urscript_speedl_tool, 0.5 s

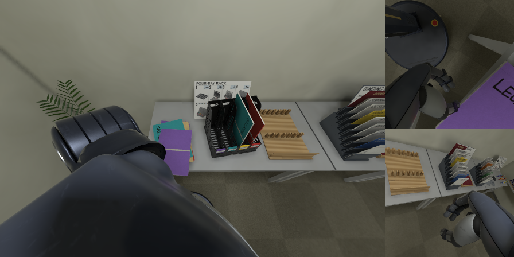R 595 315 9, -6 100 -6, 72 9 69, 22, tips 15 28 124, 23 65 125, 6 65 125, -10 40 66, -22 39 60. L -148 839 156, 28 48 83, 15 -88 46, 26, tips 15 -26 124, 24 -67 125, 6 -67 125, -10 -40 66, -22 -39 60. Base. Head 43 57. Camera 1625, 0 84 54, 100 0 0

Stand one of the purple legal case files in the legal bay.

speedl(in_tool([0.000, 0.000, 0.000, 0.00, 0.00, 0.00]), a=5) # right
rq_move(197) # right
set_thumb([0.000, 0.000, 0.000]) # right
set_index([0.000, 0.000, 0.000]) # right
set_middle([0.000, 0.000, 0.000]) # right
set_ring([0.000, 0.000, 0.000]) # right
set_little([0.000, 0.000, 0.000]) # right
speedl(in_tool([0.024, 0.035, 0.065, 0.00, 0.00, 0.00]), a=5) # left
rq_move(186) # left
set_thumb([0.000, -0.004, 0.000]) # left
set_index([0.000, 0.003, 0.000]) # left
set_middle([0.000, 0.005, 0.001]) # left
set_ring([0.000, 0.000, 0.000]) # left
set_little([0.000, 0.000, 0.000]) # left
set_base([0.000, 0.000, 0.000])
set_head([0.00, 0.00])
